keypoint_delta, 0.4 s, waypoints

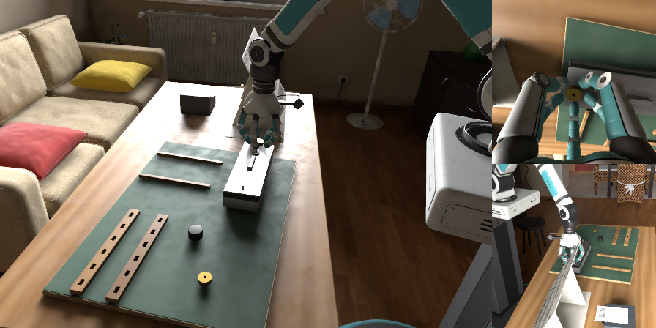R 65 511 955, 0 100 0, -84 0 -55, 37, tips 0 -27 147, 26 -9 146, 16 22 146, -15 21 146, -25 -8 147. Base. Camera 591, 3 53 85, 100 -5 0

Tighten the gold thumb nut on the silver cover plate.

R500500500459501520541501478t500503500i498500500m499499500r501498500l503500500 B500500500
